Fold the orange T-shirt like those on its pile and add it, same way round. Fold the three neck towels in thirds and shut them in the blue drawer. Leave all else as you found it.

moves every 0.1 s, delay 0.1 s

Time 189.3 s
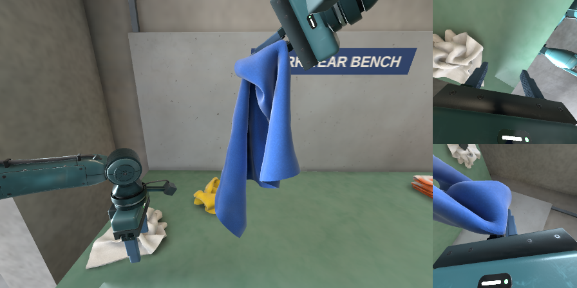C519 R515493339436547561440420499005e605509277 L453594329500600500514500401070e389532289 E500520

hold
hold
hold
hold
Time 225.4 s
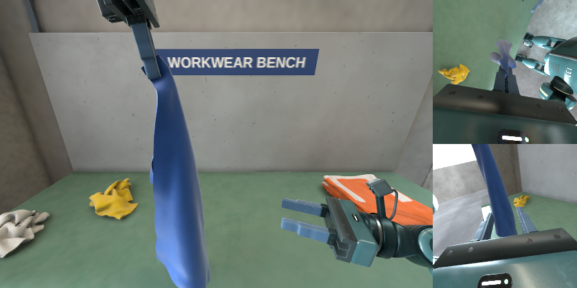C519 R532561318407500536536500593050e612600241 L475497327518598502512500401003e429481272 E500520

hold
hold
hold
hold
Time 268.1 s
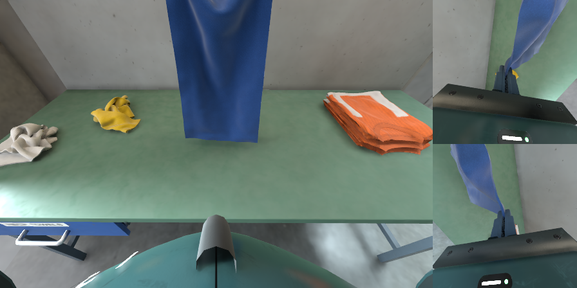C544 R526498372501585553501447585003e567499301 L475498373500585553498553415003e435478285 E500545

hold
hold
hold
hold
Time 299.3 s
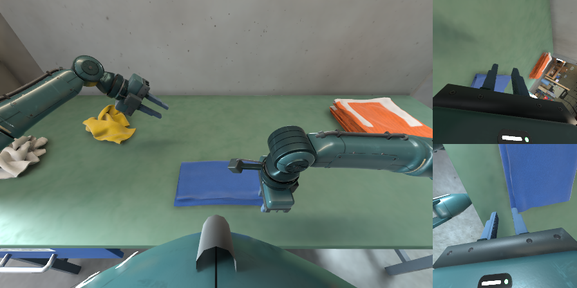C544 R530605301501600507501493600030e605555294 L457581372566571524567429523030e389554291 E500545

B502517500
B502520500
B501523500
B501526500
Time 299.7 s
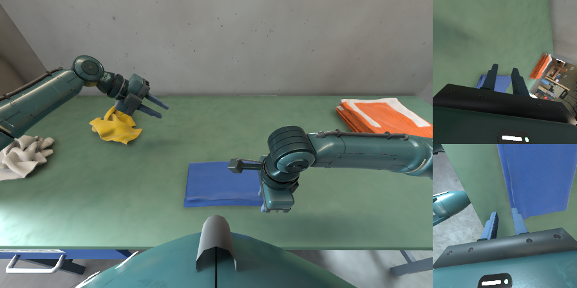C544 R530605301501600507501493600030e606555293 L457581372566571524567430523030e389554291 E500545

L500500500 B502529500
B503531500
B503533500
B502535500
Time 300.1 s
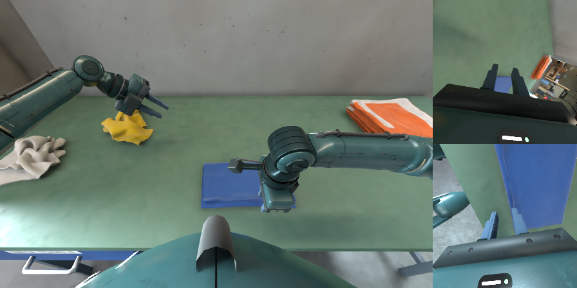C544 R530605301501600507501493600030e606555293 L457581372566571524567429523030e390554291 E500545

B502536500
B502537500
B503538500
B503539500
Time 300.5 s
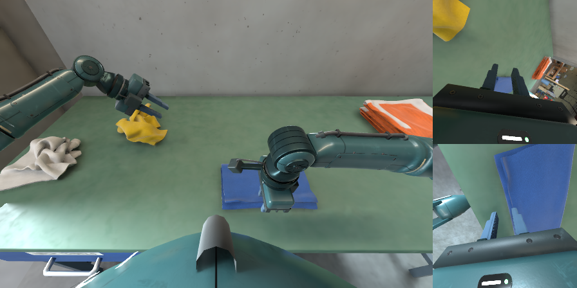C544 R530605301501600507501493600030e604555294 L457581372566571524567429523030e388554291 E500545

B503539500
B503539500
B503538500
B502537500
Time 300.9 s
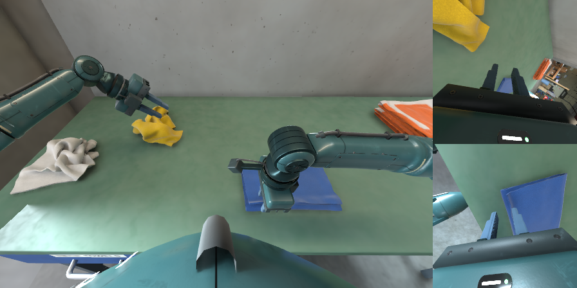C544 R530605301501600507501493600030e604555294 L457581372567571524567429523030e388554291 E500545

B502536500
B502534500
B502531500
B502529500
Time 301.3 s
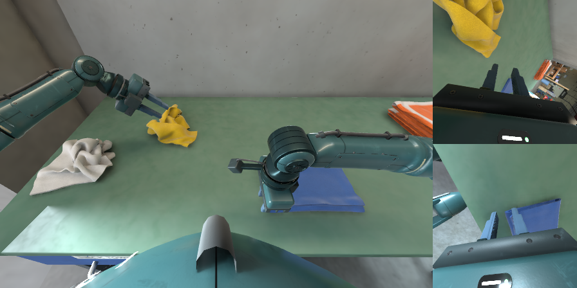C544 R530605301501600507501493600030e604555293 L457581372567571524567429523030e388554291 E500545

B502527500
B502525500
B502522500
B501518500
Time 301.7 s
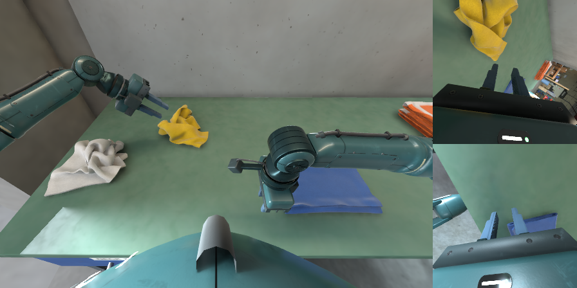C544 R530605301501600507501493600030e606555293 L457581372567571524567429523030e390554291 E500545

B501515500
B501512500
B501508500
B500504500
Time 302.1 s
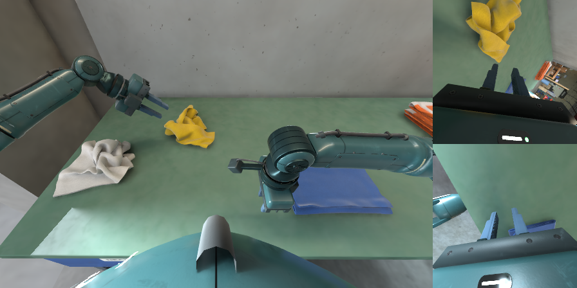C544 R530605301501600507501493600030e605555293 L457581372567571524567429523030e389554291 E500545

hold
B500501500
B500502500
B500503500
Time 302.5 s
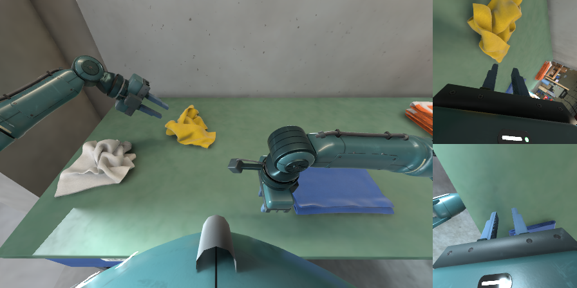C544 R530605301501600507501493600030e604555293 L457581372566571524567429523030e388554291 E500545

B501504500
B501505500
B500506500
B500507500
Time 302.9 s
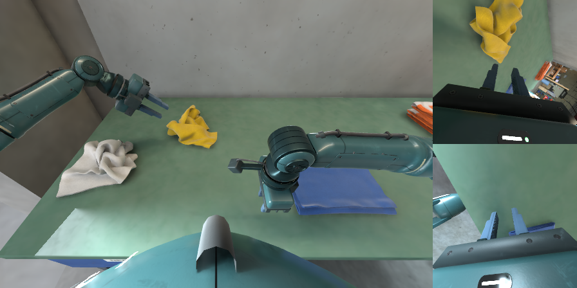C544 R530605301501600507501493600030e605555293 L457581372566571524567429523030e389554291 E500545

B501508500
B501508500
B500509500
B500509500
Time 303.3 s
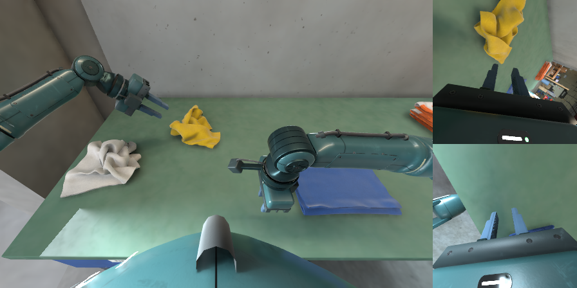C544 R530605301501600507501493600030e604555293 L457581372566571524567429523030e388554291 E500545

B501510500
B501510500
B501510500
B501511500
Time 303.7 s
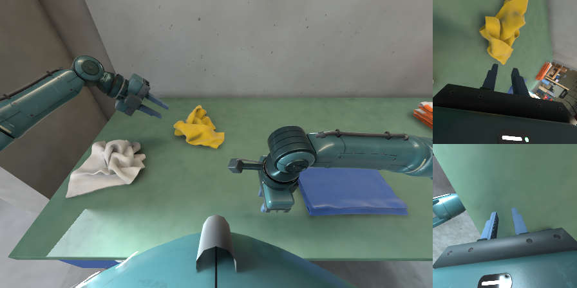C544 R530605301501600507501493600030e604555294 L457581372566571524567429523030e388554291 E500545

B501511500
B500511500
B500510501
B501510500
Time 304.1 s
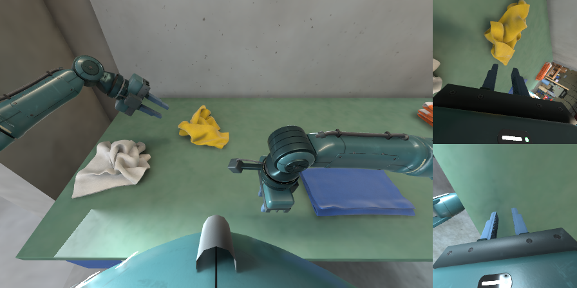C544 R530605301501600507501493600030e605555293 L457581372566571524567429523030e389554291 E500545

B501510500
B501510500
B501509500
B501508500
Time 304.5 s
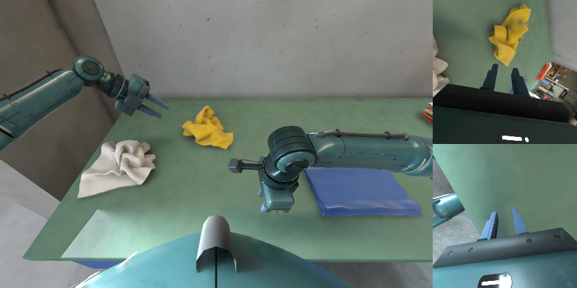C544 R530605301501600507501493600030e604555294 L457581372567571524567429523030e388554292 E500545

B500507500
B500507500
B500506500
B501505500
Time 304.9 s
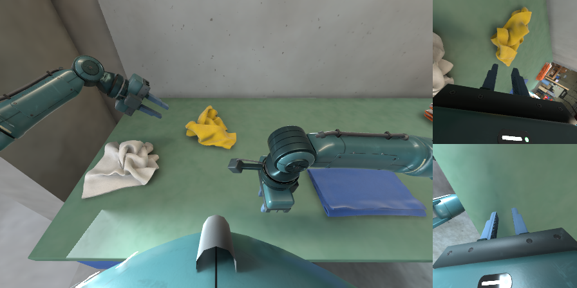C544 R530605301501600507501493600030e604555294 L457581372567571524567429523030e388554291 E500545

B501504500
B500503500
B500502500
hold
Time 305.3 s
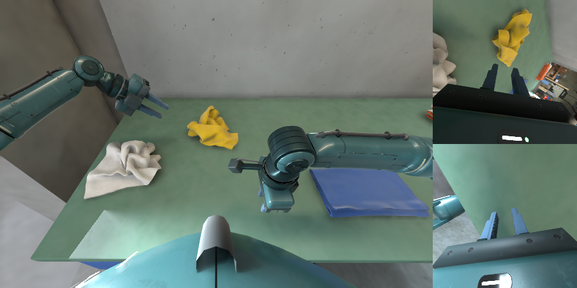C544 R530605301501600507501493600030e604555294 L457581372567571524567429523030e388554292 E500545

hold
B500501500
hold
B500502500
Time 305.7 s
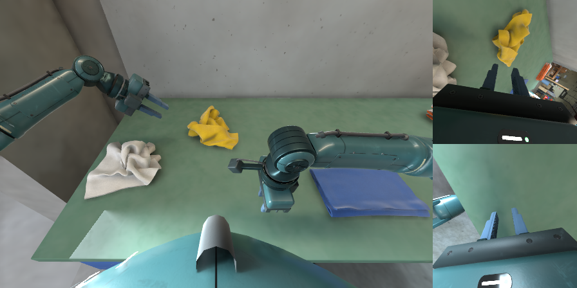C544 R530605301501600507501493600030e604555294 L457581372566571524567429523030e388554291 E500545

B500503500
B500504500
B500504500
B500504500
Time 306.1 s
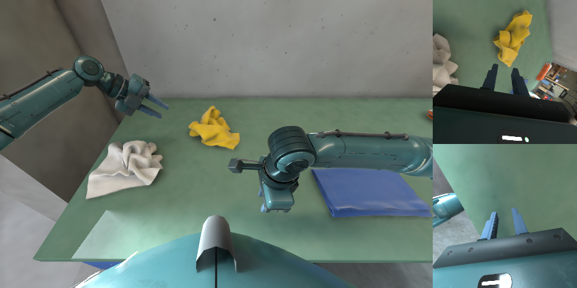C544 R530605301501600507501493600030e605555294 L457581372566571524567429523030e389554291 E500545

B500504500
B501504500
B501505500
B500505500
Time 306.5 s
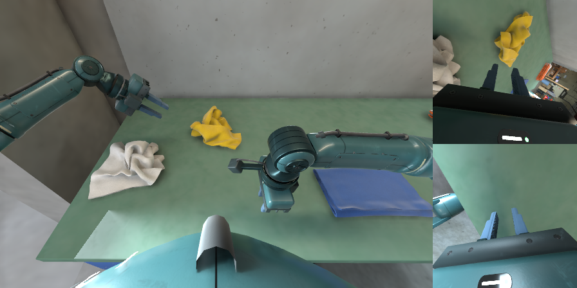C544 R530605301501600507501493600030e605555293 L457581372566571524567429523030e389554291 E500545

hold
hold
hold
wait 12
R500500506 L500501501
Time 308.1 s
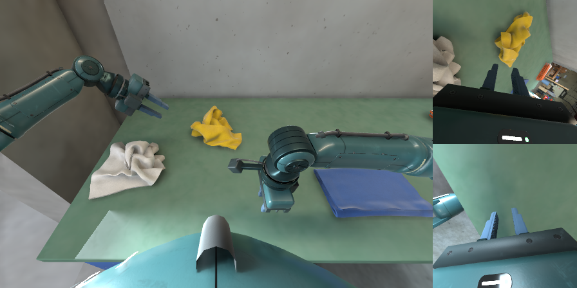C544 R530605301501600507501493600030e604555294 L457581372566571524567429523030e388554291 E500545

R500499512 L500502501
R500498519 L500504502500501500500
R499498525499500500500 L499505503500501499500
R499498533 L499506504500501499500
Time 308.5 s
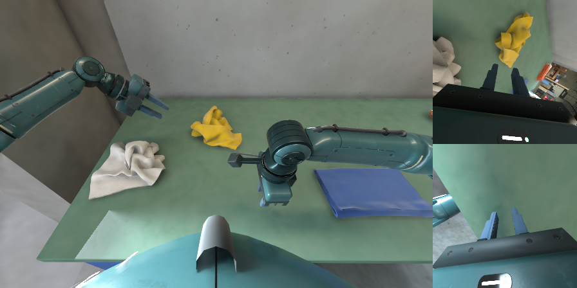C544 R530604307501600507501493600030e604554295 L457582372567571523567429523030e389554292 E500545

R500498538499500500500 L499506504500501499500
R500497540 L499507503
R499497541499500501500 L499508504500501499500
R499497541 L499508504501502499500
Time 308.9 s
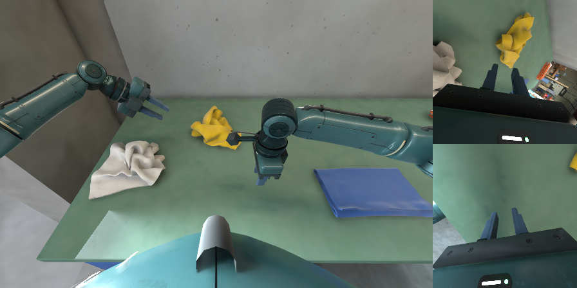C544 R530603323501600505501495600030e600553298 L456585374568570522566428522030e390556293 E500545

R500497540 L499507504
R500497540500500500500 L499507504500501500500
R499497540499500500500 L499507504500502499500
R499497540e480493512 L500507504
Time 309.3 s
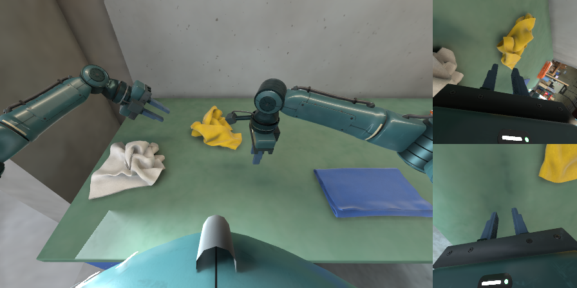C544 R530602341500600503501497600030e593552302 L456588376569569521566428520030e392557294 E500545

R499497540e479492512 L500507504500501499500
R499497541500500500500e476493512 L499507504500501499500
R499498540 L498507504500502500500
R499497540500500500500 L499507504
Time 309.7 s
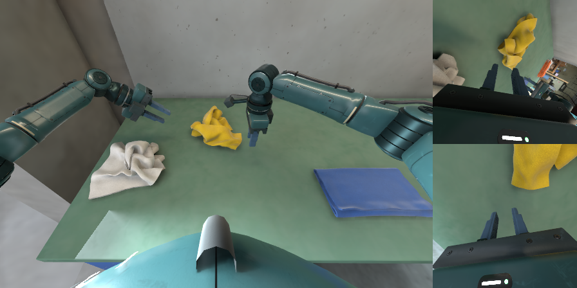C544 R529601357500600502501498600030e586549306 L456590377571568520565427519030e394559295 E500545

R499497540499500500500 L500507504500501499500
R499498535 L499506504
R499498529500500500506 L499505504500501499506
R500499522 L500503502
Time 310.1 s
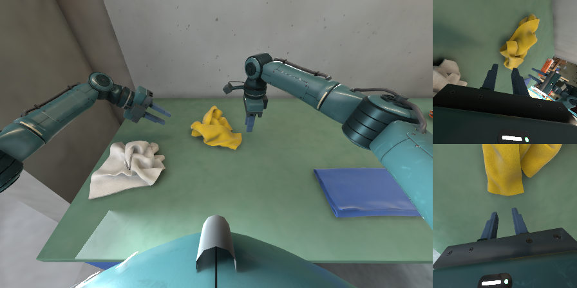C544 R529600373500600500501500600030e571546311 L455593379572567518565426517030e396560296 E500545

R500499515 L500503501
R500499508
hold
hold
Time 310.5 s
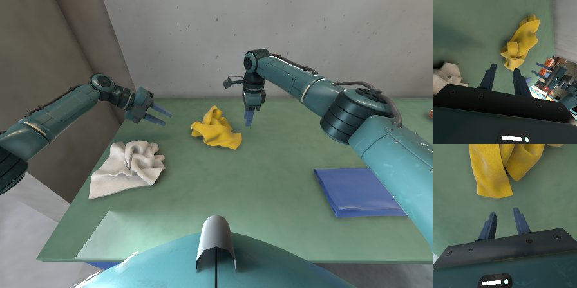C544 R529599380500600500501500600036e561545312 L455594380572567518565426517036e397560297 E500545

hold
R499503500 L501503502501500498500
R497507500 L503506504502500496500
R495511501 L506511505502499495500
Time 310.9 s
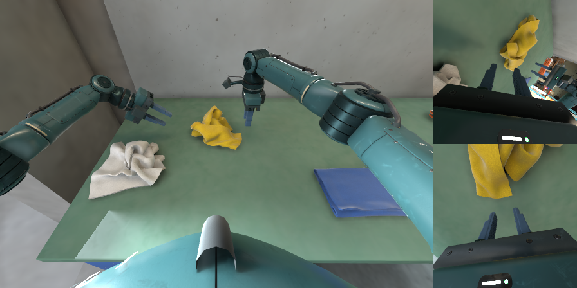C544 R529600380500600500501500600036e561545313 L456595380573565519563424516036e397561297 E500545

R493513501500501500500 L509513507502499493500
R492516501 L511517509503499490500
R491519500 L511519510503499489500
R492518501 L510518508503499490500
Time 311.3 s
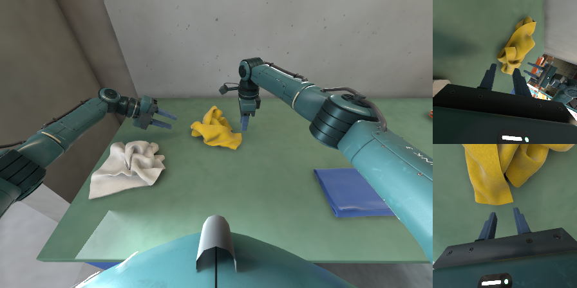C544 R526606381500600500502500600036e557547312 L460602383581555522553417514036e401566297 E500545

R493514501 L509515507503499492504
R495511500 L507511506502499494500
R497508500 L505508504501499496500
hold
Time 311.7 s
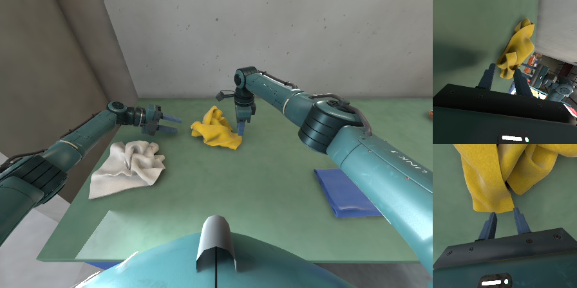C544 R523612381500600500502500600036e552550312 L463607386586545524543411512040e408572299 E500545

R499500501
hold
R499500500
hold
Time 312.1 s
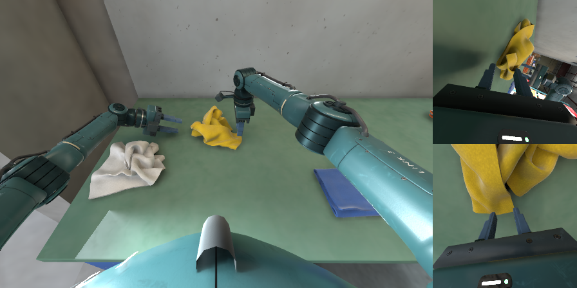C544 R522613381500600500502500600036e551550312 L464608386586544525542410512040e409573299 E500545

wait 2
L501500501501500499504
L502499502501500497513
L503499503501500496500
L505498504501500495516
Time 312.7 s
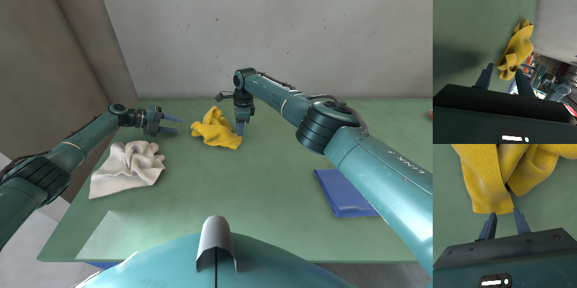C544 R523613381500600500502500600036e551550312 L464608387587542525540409511053e411573299 E500545

L508497506502500494500
L510497507502500493518
L512498507502500492500
L513499506502500493500
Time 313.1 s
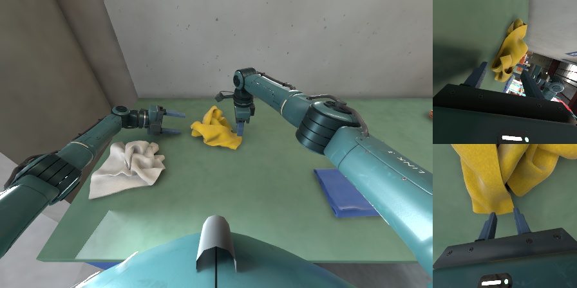C544 R523613381500600500502500600036e551550312 L468607389591532526531405509080e418573302 E500545

L513499506
L514500506
L513500506
L513500505
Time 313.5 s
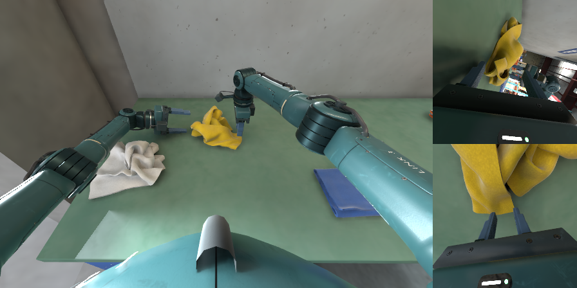C544 R523613381500600500502500600036e551550312 L474607392593527526526404507080e425571305 E500545

L513500505
L514501504
L512500504
L509500503
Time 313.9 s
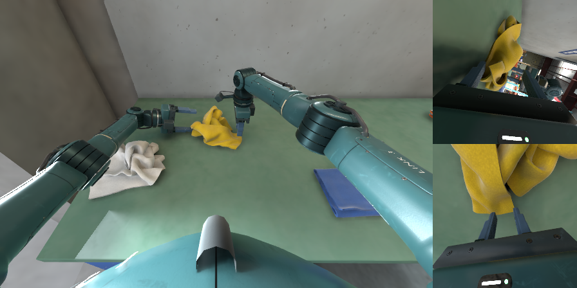C544 R523613381500600500502500600036e551550312 L479607393592527526526404507080e430570307 E500545

L508500502e512492505
L505500501
L503500501
hold
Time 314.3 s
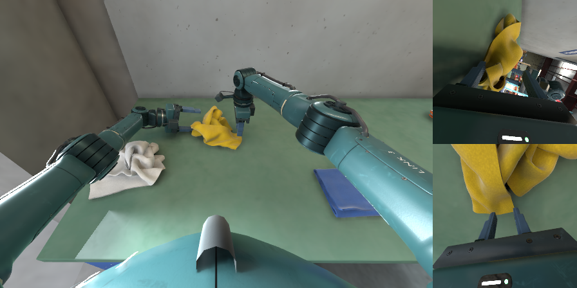C544 R522613381500600500502500600036e551550312 L482607394592527526527404507080e434567309 E500545

hold
hold
L498499500500500499495
L497498500500500499484e494502497
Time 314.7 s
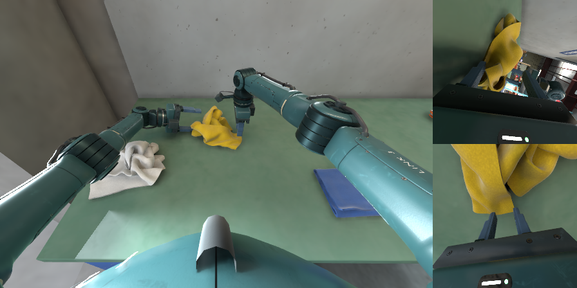C544 R523613381500600500502500600036e551551312 L482607394592527527527404507079e435567309 E500545

L495497500e488505495
L494497499499500500486e486506494
L495497498e488506495
L496498498500500500486
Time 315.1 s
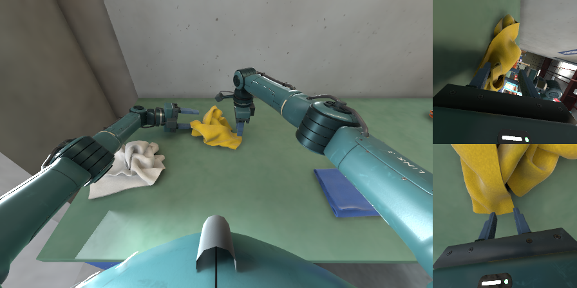C544 R523613381500600500502500600036e551550312 L480605394593527527526404508052e430569307 E500545

L495498499
L496499499500500500493
L497499499
L497500499
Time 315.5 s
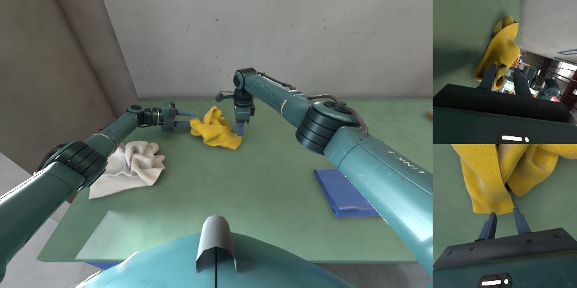C544 R523613381500600500502500600036e551551312 L478605393593527527526404508036e427570306 E500545

hold
hold
hold
L499501500500500500488
L498502499500500500476
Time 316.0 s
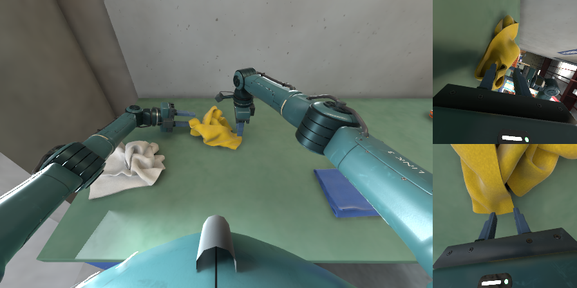C544 R523613381500600500502500600036e551551312 L478605393593527527526404508036e426570306 E500545

L498503499
L498505499500500500476
L498505500
L499504500
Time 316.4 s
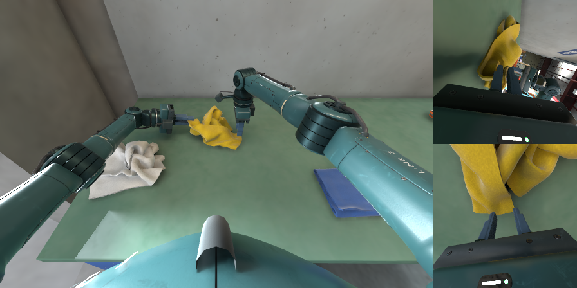C544 R523613381500600500502500600036e551551312 L477606393593527527526404508006e427571306 E500545

L500502500
hold
hold
hold
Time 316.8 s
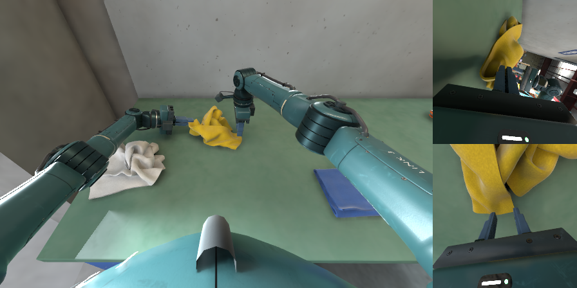C544 R523613381500600500502500600036e551551312 L477607393593527527526404508003e428570306 E500545

R500505500
R500510500
R500512499
R500511499
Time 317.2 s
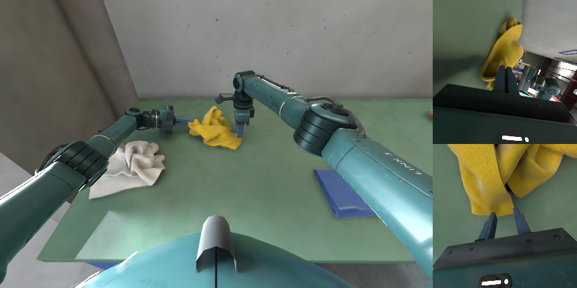C544 R522616381500600500502500600036e550551312 L477607393592527527526404508003e428570307 E500545

R500509500
R500507500
hold
hold
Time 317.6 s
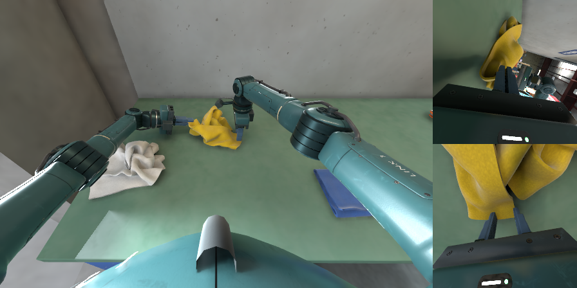C544 R522619381500600500502500600036e549553311 L477607393592527527526404508003e428570307 E500545

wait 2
R500502500
R500503500
R500504500
R500503500
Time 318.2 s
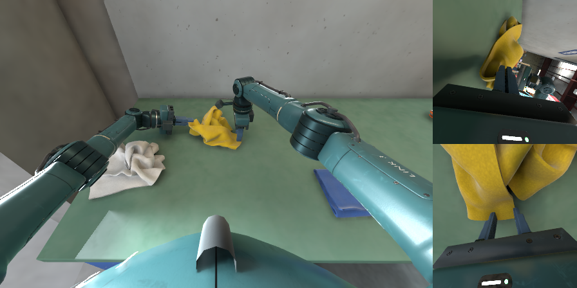C544 R523620381500600500502500600036e549554311 L477607393592527527526404508003e428570307 E500545

R500503500
R500503500500500500494
R500503499
R500504498500500500490
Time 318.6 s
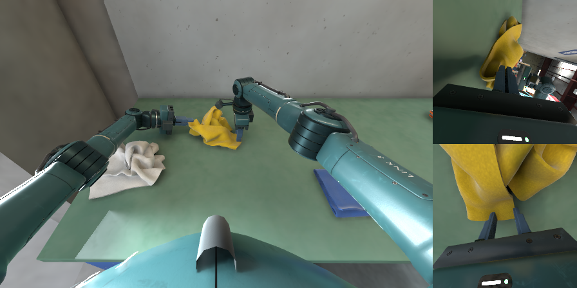C544 R522620381500600500502500600032e549554311 L477607393592527527526404508003e428570307 E500545

R501504498
R501503497500500500495
R500504497
R501504497500500500495
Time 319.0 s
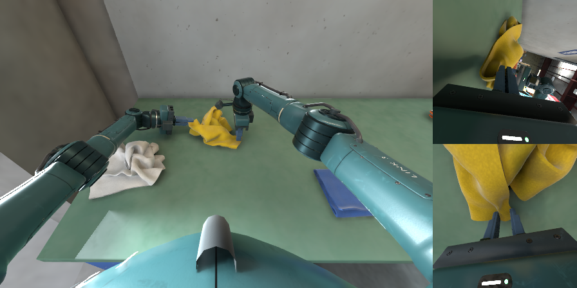C544 R522620380500600500502500600021e551554311 L477607393593527527526404508003e428570307 E500545

R500504497
R501504498500500500496
R500504497
R500504497500500500493
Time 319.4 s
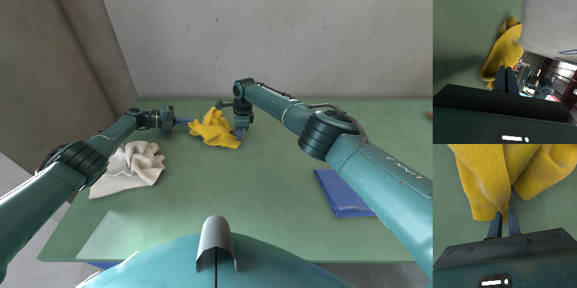C544 R522620379500600501502499600013e554555311 L477607393593527527526404508003e428570307 E500545

R500504496499500500494
R501504496
hold
hold
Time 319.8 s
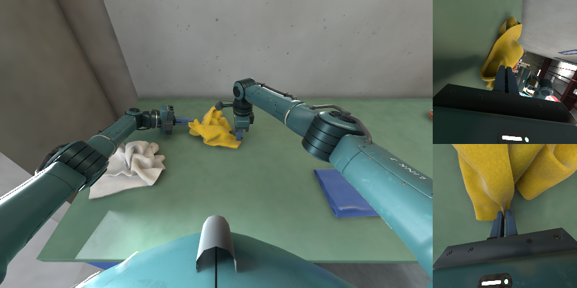C544 R522620378499600501502499600005e557555311 L477607393593527527526404508003e428570307 E500545

hold
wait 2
R501500499500500499500 L499498500501501501500
R501496499501500499500 L499496500502501502500
R501490499 L499493499503502503500
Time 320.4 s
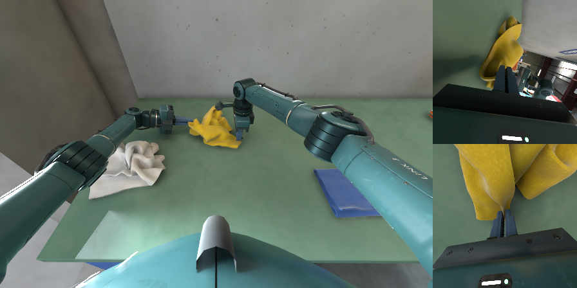C544 R522619377500600501502499600005e558555311 L476606393592528526527404506003e427570306 E500545

R501485500502500500500 L499491497503502504500
R502480500503500500500 L499486497504502504500
R502477500 L499484495505503504500
R503475499503500500500 L500484495506505505500
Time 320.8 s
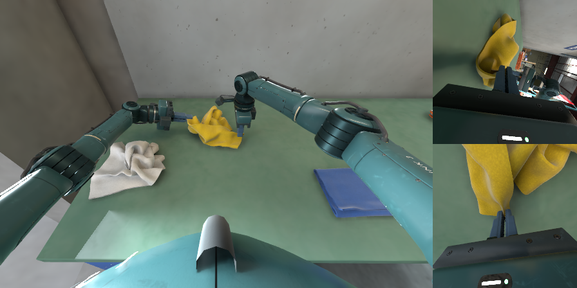C544 R523611377500600504502496600005e563552311 L476601391591532525533406499003e419571304 E500545

R503476499504500500500 L500484494508506507500
R505477498504500500500 L501482493509507508500
R505476498504500500500 L500482492509507508500
R506476498504500500500 L500482492509507507500
